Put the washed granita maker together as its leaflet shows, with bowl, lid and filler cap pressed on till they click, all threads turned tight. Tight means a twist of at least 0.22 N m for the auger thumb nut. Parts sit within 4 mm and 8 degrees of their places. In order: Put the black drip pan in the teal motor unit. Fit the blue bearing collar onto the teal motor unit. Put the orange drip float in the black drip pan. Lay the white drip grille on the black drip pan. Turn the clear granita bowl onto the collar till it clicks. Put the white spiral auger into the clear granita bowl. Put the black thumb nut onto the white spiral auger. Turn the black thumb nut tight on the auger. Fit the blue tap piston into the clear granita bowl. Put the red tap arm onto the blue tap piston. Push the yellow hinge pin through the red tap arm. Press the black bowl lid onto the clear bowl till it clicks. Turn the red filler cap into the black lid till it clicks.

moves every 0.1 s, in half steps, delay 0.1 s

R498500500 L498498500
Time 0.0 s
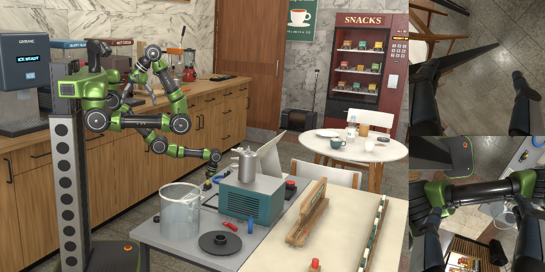C516 R426589693500600500600500508126t500425646i512574647m488574647e473613698 L533750810548588504412548493126t500575645i512426647m488426647e436675802

R496494499499500508500 L479498503
R496484499499500520500 L450496506
R494464499495502540500 L409494511502504500500
R490444496494502560500 L376490516504510501500
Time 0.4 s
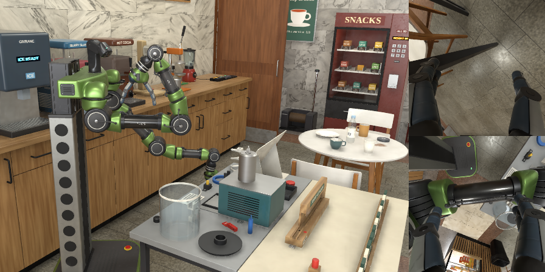C516 R425588693493600500599507508126t500425646i512574647m488574647e473614698 L528750810548588504412548493126t500575645i512426647m488426647e433678802

R490420496491502580500 L351484516508522501500
R497398495490502596500 L342478515514538500500
R511378498491502606500 L338472512520552499500
R527364498492502612500 L336468510527564498500
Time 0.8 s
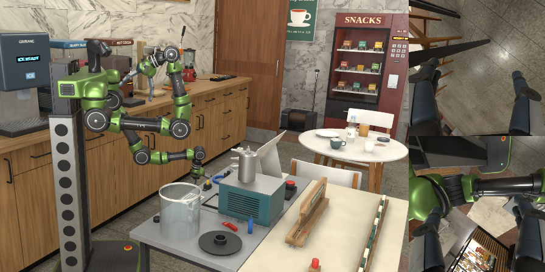C516 R423574693450586496586550505126t500425646i512574647m488574647e473619697 L505747813548588501413548509126t500575645i512426647m488426647e411693802

R549354500491502614500 L337464508530570501500
R569350501491504614500 L337464508534574506500
R597350502491504614500 L337462506533574511500
R621354504491504614500 L339464508533572520500
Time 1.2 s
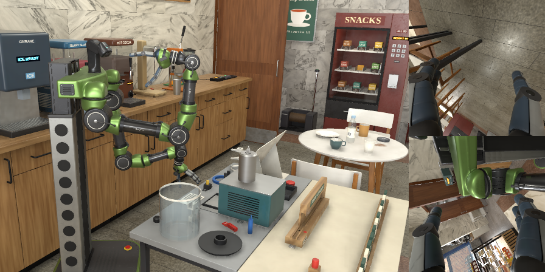C516 R431549693408539494539592501126t500425646i512574647m488574647e471626695 L478742814547588497424543549126t500575645i512426647m488426647e384701799

R647364504493502614500 L339462508530568525500
R670376504493504614500 L341464508528564529500
R690394503496504613500 L341464506526562529500
R705414501496504611500 L341464506526562529500
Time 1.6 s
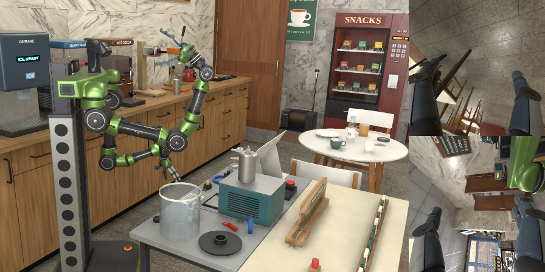C516 R455525693403476496476597497126t500425646i512574647m488574647e470633693 L451736815534594496445523580126t500575645i512426647m488426647e361701797

R713438499496504609500 L349466506524562524500
R719462498497504607500 L361468506521558518500
R724488494497504605500 L386474506518550513500
R724510492497504605500 L410478503513540508500
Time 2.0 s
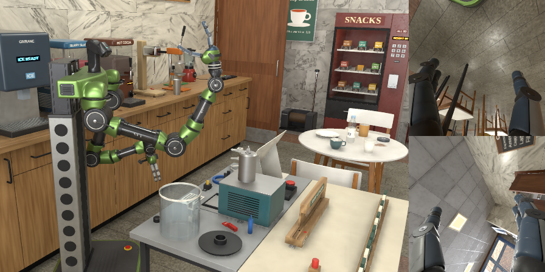C516 R487514693429429498430571497126t500425646i512574647m488574647e468639691 L429731816521598499471507595126t500575645i512426647m488426647e339696796

R720536492497504603500 L441486502509526506500
R715560489499504603500 L467492501
R705584485500504601500
R693604483500504601500
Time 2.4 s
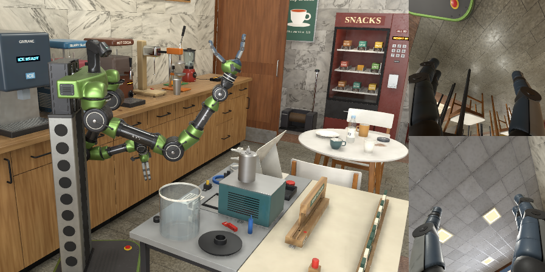C516 R525517692479402500402521498126t500425646i512574647m488574647e466644690 L417728817518598502489500599126t500575645i512426647m488426647e325689796

R669614483501504595500
R636614484500502585500
R600598486501502567500
R564574490500502549500
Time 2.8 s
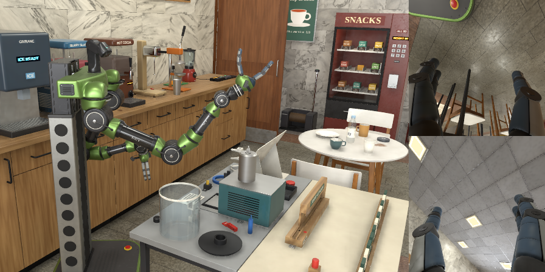C516 R559538688538407500407462500126t500425646i512574647m488574647e465647688 L417728817518598502489500599126t500575645i512426647m488426647e324689796

R535544494499502530500
hold
hold
hold
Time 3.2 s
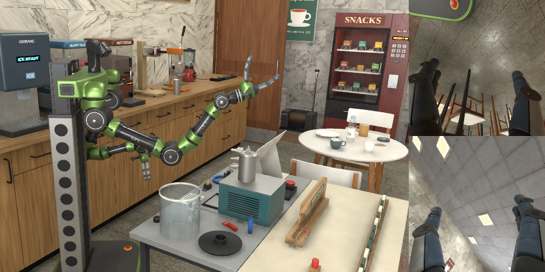C516 R566546687553415499415447501126t500425646i512574647m488574647e464648688 L417728817518598502489500599126t500575645i512426647m488426647e324689796

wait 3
R496496501
R494496501
hold
hold
